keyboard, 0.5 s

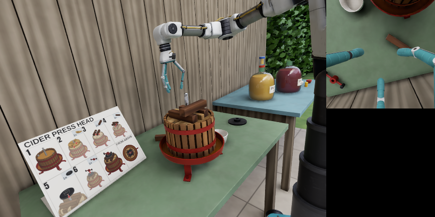R 28 198 962, 7 100 -1, -99 7 11, 74, tips 0 -44 200, 37 22 200, -37 22 200. Base. Camera 493, -4 30 95, 99 14 0

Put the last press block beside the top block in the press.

> a40 f100 s17 q47
